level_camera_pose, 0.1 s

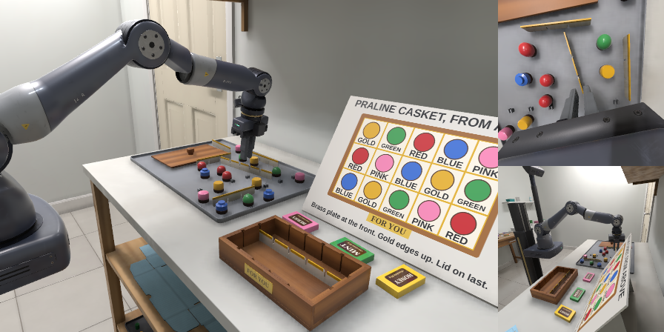R -7 332 1022, -12 99 12, 67 -1 74, 13. Base. Camera 393, 0 34 94, 100 -1 0
R498583506488599512567499574013 B500500500

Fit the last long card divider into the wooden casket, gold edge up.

R498588506488599512567499574013
